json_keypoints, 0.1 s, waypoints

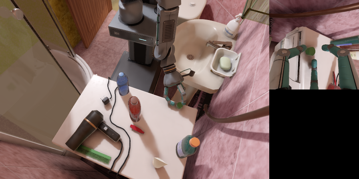R 511 416 37, 60 55 -58, 80 -44 41, 50, tips 0 -33 147, 29 16 146, -29 17 146. Camera 876 327 741, -44 -18 -88, -34 94 -2
{"arm": {"points": [438.9, 350.0, 106.5, 483.1, 431.8, 22.9, 539.3, 400.7, 51.8], "thumb": [0.0, -32.8, 146.6], "index": [28.5, 16.3, 146.2], "middle": [-29.1, 17.3, 146.2]}}

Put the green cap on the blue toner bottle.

{"arm": {"points": [447.8, 357.6, 98.5, 492.0, 439.5, 14.8, 548.3, 408.3, 43.8], "thumb": [0.0, -32.8, 146.7], "index": [28.3, 16.2, 146.1], "middle": [-28.9, 17.1, 146.1]}}
